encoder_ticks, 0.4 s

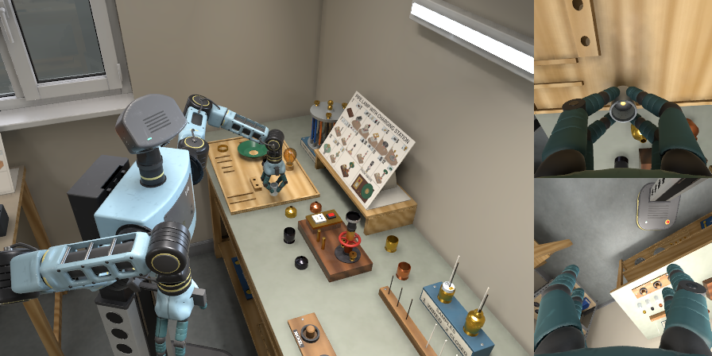R joints 37 134 -9 116 -43 102 103, 270 -388 425, 0 0 -100, 0 100 0, 112, tips 19 -66 131, 19 66 131, -19 66 131, -19 -66 131. L joints 78 111 -101 108 -93 68 22, 276 545 67, 0 0 -100, 91 42 0, 7, tips 19 12 130, 19 -12 129, -19 -13 130, -19 12 130. Torso joints 767. Base. Camera 531 -869 1175, -16 79 -59, 98 20 0
2468,3569,1948,3369,1562,3211,3222,112,19,-66,131,19,66,131,-19,66,131,-19,-66,131,2936,3314,899,3280,988,2818,2300,7,19,12,130,19,-12,129,-19,-13,130,-19,12,130,767,0,0,2048

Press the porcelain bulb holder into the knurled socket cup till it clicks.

2469,3569,1947,3369,1562,3211,3221,112,19,-66,131,19,66,131,-19,66,131,-19,-66,131,2962,3197,1012,3322,996,2954,2458,0,18,-1,125,19,7,120,-19,7,121,-19,-8,120,767,0,0,2048
